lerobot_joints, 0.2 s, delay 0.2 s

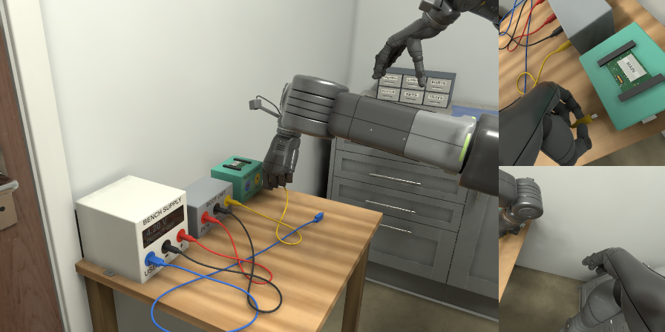R joints 127 29 -80 112 -94 98 -98, 434 -58 303, 0 0 -100, 100 0 0, 96, tips 15 -12 123, 21 106 124, 4 106 125, -13 107 122, -28 104 102. L joints 105 21 -109 70 92 -91 161, 601 170 34, 22 -28 -93, 35 -87 34, 0, tips 17 -36 105, 19 -56 108, 7 -45 63, -10 -42 56, -22 -41 51. Torso joints 206. Base. Camera -91 867 501, 69 -61 -39, -66 -75 1
{"right_j1.pos": 127.2, "right_j2.pos": 29.3, "right_j3.pos": -80.3, "right_j4.pos": 112.0, "right_j5.pos": -93.6, "right_j6.pos": 98.1, "right_j7.pos": -98.1, "right_grip.pos": 100, "right_thumb_x.pos": 15.0, "right_thumb_y.pos": -12.0, "right_thumb_z.pos": 123.1, "right_index_x.pos": 21.1, "right_index_y.pos": 105.6, "right_index_z.pos": 124.2, "right_middle_x.pos": 4.0, "right_middle_y.pos": 106.3, "right_middle_z.pos": 125.3, "right_ring_x.pos": -12.5, "right_ring_y.pos": 106.7, "right_ring_z.pos": 121.6, "right_little_x.pos": -28.1, "right_little_y.pos": 104.4, "right_little_z.pos": 102.2, "left_j1.pos": 105.1, "left_j2.pos": 21.5, "left_j3.pos": -109.3, "left_j4.pos": 69.6, "left_j5.pos": 92.0, "left_j6.pos": -91.2, "left_j7.pos": 161.2, "left_grip.pos": 0, "left_thumb_x.pos": 17.4, "left_thumb_y.pos": -36.4, "left_thumb_z.pos": 105.3, "left_index_x.pos": 18.9, "left_index_y.pos": -55.9, "left_index_z.pos": 107.5, "left_middle_x.pos": 6.7, "left_middle_y.pos": -44.9, "left_middle_z.pos": 62.7, "left_ring_x.pos": -9.7, "left_ring_y.pos": -42.0, "left_ring_z.pos": 56.4, "left_little_x.pos": -21.7, "left_little_y.pos": -41.3, "left_little_z.pos": 51.2, "t1.pos": 206.4, "forward.pos": 0.0, "left.pos": 0.0, "turn_left.pos": 0.0}

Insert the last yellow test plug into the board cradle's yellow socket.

{"right_j1.pos": 127.2, "right_j2.pos": 29.3, "right_j3.pos": -80.3, "right_j4.pos": 112.1, "right_j5.pos": -93.5, "right_j6.pos": 98.2, "right_j7.pos": -98.0, "right_grip.pos": 100, "right_thumb_x.pos": 14.9, "right_thumb_y.pos": -12.0, "right_thumb_z.pos": 123.1, "right_index_x.pos": 21.1, "right_index_y.pos": 105.6, "right_index_z.pos": 124.3, "right_middle_x.pos": 3.9, "right_middle_y.pos": 106.3, "right_middle_z.pos": 125.3, "right_ring_x.pos": -12.6, "right_ring_y.pos": 106.7, "right_ring_z.pos": 121.6, "right_little_x.pos": -28.2, "right_little_y.pos": 104.3, "right_little_z.pos": 102.2, "left_j1.pos": 104.3, "left_j2.pos": 20.0, "left_j3.pos": -109.0, "left_j4.pos": 65.0, "left_j5.pos": 92.4, "left_j6.pos": -91.8, "left_j7.pos": 159.7, "left_grip.pos": 0, "left_thumb_x.pos": 20.4, "left_thumb_y.pos": -55.2, "left_thumb_z.pos": 93.3, "left_index_x.pos": 22.9, "left_index_y.pos": -38.1, "left_index_z.pos": 94.7, "left_middle_x.pos": 6.7, "left_middle_y.pos": -44.4, "left_middle_z.pos": 63.0, "left_ring_x.pos": -9.8, "left_ring_y.pos": -41.8, "left_ring_z.pos": 56.5, "left_little_x.pos": -21.1, "left_little_y.pos": -40.9, "left_little_z.pos": 51.6, "t1.pos": 206.5, "forward.pos": 0.1, "left.pos": 0.0, "turn_left.pos": 0.0}
